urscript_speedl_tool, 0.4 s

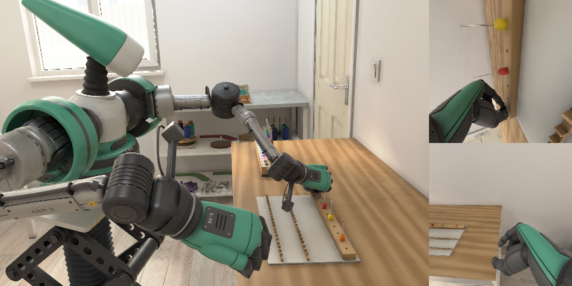R 28 312 499, 16 80 58, 96 1 -27, 13, tips 15 27 124, 15 67 126, 6 44 74, -10 41 66, -21 39 60. L 292 484 1092, 16 58 80, -98 -2 20, 2, tips 16 -35 125, 16 -58 126, 7 -44 68, -10 -41 60, -21 -41 55. Base. Camera 522, -1 28 96, 100 5 0

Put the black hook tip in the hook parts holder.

speedl(in_tool([0.000, 0.000, 0.000, 0.00, 0.00, 0.00]), a=5) # right
rq_move(219) # right
set_thumb([0.000, 0.000, 0.000]) # right
set_index([0.000, 0.000, 0.000]) # right
set_middle([0.000, 0.000, 0.000]) # right
set_ring([0.000, 0.000, 0.000]) # right
set_little([0.000, 0.000, 0.000]) # right
speedl(in_tool([0.000, 0.000, 0.000, 0.00, 0.00, 0.00]), a=5) # left
rq_move(243) # left
set_thumb([-0.001, 0.019, 0.003]) # left
set_index([-0.002, -0.019, 0.003]) # left
set_middle([0.000, 0.000, 0.000]) # left
set_ring([0.000, 0.000, 0.000]) # left
set_little([0.000, 0.000, 0.000]) # left
set_base([0.000, 0.000, 0.000])
